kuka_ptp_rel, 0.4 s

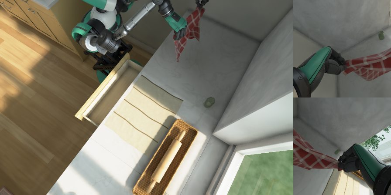R joints 131 11 -73 52 -108 96 -140, 602 -59 1330, 10 0 -100, 99 -4 10, 0, tips 15 37 125, 22 50 125, 4 48 125, -12 47 122, -28 49 109. L joints 120 19 -49 54 51 -103 26, 622 179 1333, 11 0 -99, -99 -6 -11, 0, tips 15 -37 125, 21 -52 126, 4 -49 127, -12 -47 121, -28 -49 110. Torso joints 228. Base. Camera 775 -691 2082, -19 31 -93, 88 48 -2

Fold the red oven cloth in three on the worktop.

R: PTP_REL {A1 0.15, A2 -0.14, A3 0.02, A4 -0.26, A5 0.02, A6 0.06, A7 -0.12}
L: PTP_REL {A1 0.09, A2 -0.04, A3 0.01, A4 -0.11, A5 -0.01, A6 -0.01, A7 -0.04}
L: GRIP(0.2)
